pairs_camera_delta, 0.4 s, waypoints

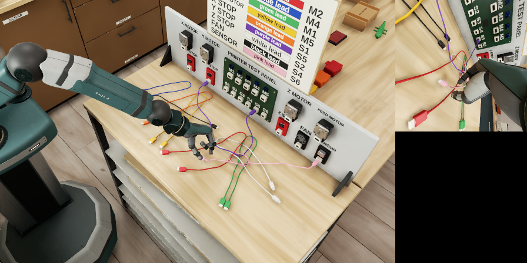R 26 73 1165, 24 86 45, 85 -41 33, 13, tips 15 27 124, 15 66 125, 6 43 74. Base. Camera 1009, -1 -62 -78

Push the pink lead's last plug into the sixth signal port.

position x=-10 y=+4 z=+12 rotation rx=-4.9 ry=-0.1 rz=-6.6 grip=-9 thumb thumb_x=+0 thumb_y=+7 thumb_z=+0 index index_x=+1 index_y=-8 index_z=+0 middle middle_x=+0 middle_y=+0 middle_z=+0 | base forward=+0 left=+0 turn_left=+0.0
